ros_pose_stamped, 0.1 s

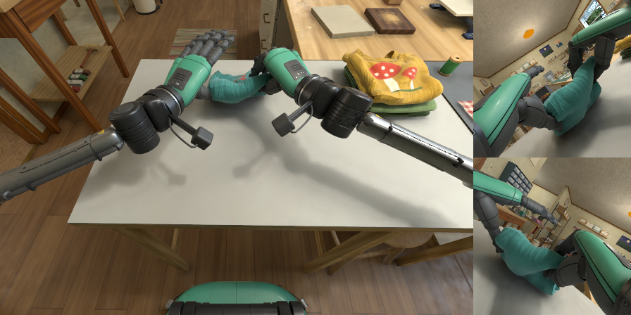R 573 -42 932, 57 42 -70, 62 34 71, 4, tips 14 33 125, 22 51 126, 7 53 127, -13 48 122, -28 84 110. L 561 43 930, 65 -34 -68, -61 31 -73, 96, tips 9 -14 127, 25 -138 103, 4 -147 109, -17 -140 103, -36 -121 88. Base. Head 0 46. Camera 153 0 1240, 56 0 -83, 0 -100 0
right_pose: {position: {x: 0.5730, y: -0.0425, z: 0.9323}, orientation: {x: 0.454, y: 0.804, z: 0.350, w: 0.160}}
right_gripper: {position: 0.0040}
right_thumb: {thumb_x: 0.0141, thumb_y: 0.0331, thumb_z: 0.1253}
right_index: {index_x: 0.0215, index_y: 0.0510, index_z: 0.1259}
right_middle: {middle_x: 0.0069, middle_y: 0.0531, middle_z: 0.1274}
right_ring: {ring_x: -0.0127, ring_y: 0.0483, ring_z: 0.1223}
right_little: {little_x: -0.0276, little_y: 0.0836, little_z: 0.1097}
left_pose: {position: {x: 0.5614, y: 0.0427, z: 0.9302}, orientation: {x: -0.478, y: 0.783, z: -0.342, w: 0.203}}
left_gripper: {position: 0.0960}
left_thumb: {thumb_x: 0.0092, thumb_y: -0.0137, thumb_z: 0.1273}
left_index: {index_x: 0.0255, index_y: -0.1385, index_z: 0.1026}
left_middle: {middle_x: 0.0040, middle_y: -0.1467, middle_z: 0.1085}
left_ring: {ring_x: -0.0166, ring_y: -0.1398, ring_z: 0.1027}
left_little: {little_x: -0.0362, little_y: -0.1208, little_z: 0.0884}
base: {forward: 0.0000, left: 0.0000, turn_left: 0.000}
head: {pan: -0.001, tilt: 0.801}

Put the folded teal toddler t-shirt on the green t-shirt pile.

right_pose: {position: {x: 0.5730, y: -0.0426, z: 0.9324}, orientation: {x: 0.454, y: 0.804, z: 0.350, w: 0.160}}
right_gripper: {position: 0.0000}
right_thumb: {thumb_x: 0.0207, thumb_y: 0.0792, thumb_z: 0.0998}
right_index: {index_x: 0.0176, index_y: 0.0240, index_z: 0.1115}
right_middle: {middle_x: 0.0048, middle_y: 0.0369, middle_z: 0.1185}
right_ring: {ring_x: -0.0123, ring_y: 0.0468, ring_z: 0.1216}
left_pose: {position: {x: 0.5606, y: 0.0411, z: 0.9288}, orientation: {x: -0.473, y: 0.786, z: -0.343, w: 0.201}}
left_thumb: {thumb_x: 0.0085, thumb_y: -0.0141, thumb_z: 0.1268}
left_index: {index_x: 0.0252, index_y: -0.1387, index_z: 0.1022}
left_middle: {middle_x: 0.0040, middle_y: -0.1469, middle_z: 0.1084}
left_ring: {ring_x: -0.0166, ring_y: -0.1397, ring_z: 0.1025}
left_little: {little_x: -0.0362, little_y: -0.1208, little_z: 0.0883}
base: {forward: -0.0001, left: 0.0000, turn_left: 0.000}
